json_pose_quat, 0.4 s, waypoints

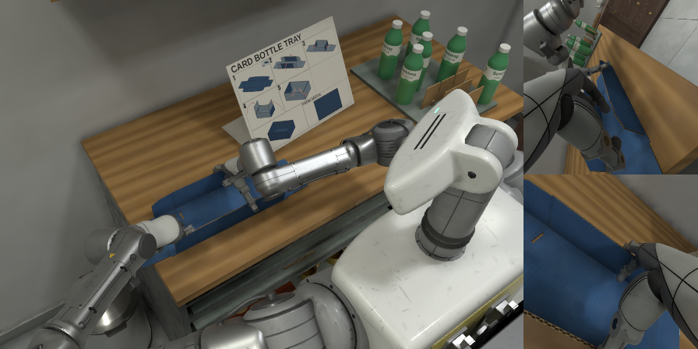R 619 -7 48, -13 0 -99, 99 -4 -13, 104, tips 6 -32 123, 28 149 111, 6 105 136, -18 150 111. L 554 223 90, 40 -19 -90, 10 98 -17, 25, tips 15 -22 122, 17 -79 123, 7 -47 80, -11 -43 71. Base. Camera -124 428 1115, 54 -38 -75, -56 -83 1
{"right": {"position": [0.619, -0.007, 0.048], "rotation": [0.045, -0.718, -0.693, 0.045], "gripper": 0.104, "thumb": [0.006, -0.032, 0.123], "index": [0.028, 0.149, 0.111], "middle": [0.006, 0.105, 0.136], "ring": [-0.018, 0.150, 0.111]}, "left": {"position": [0.554, 0.223, 0.090], "rotation": [0.208, 0.032, 0.973, -0.092], "gripper": 0.025, "thumb": [0.015, -0.022, 0.122], "index": [0.017, -0.079, 0.123], "middle": [0.007, -0.047, 0.080], "ring": [-0.011, -0.043, 0.071]}, "base": [0.000, 0.000, 0.000]}

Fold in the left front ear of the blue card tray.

{"right": {"position": [0.617, -0.007, 0.037], "rotation": [0.054, -0.717, -0.693, 0.055], "thumb": [0.006, -0.031, 0.123], "index": [0.028, 0.147, 0.113], "middle": [0.007, 0.117, 0.134], "ring": [-0.017, 0.153, 0.110]}, "left": {"position": [0.564, 0.230, 0.038], "rotation": [0.250, 0.049, 0.956, -0.145], "thumb": [0.015, -0.023, 0.122], "middle": [0.007, -0.047, 0.081]}}
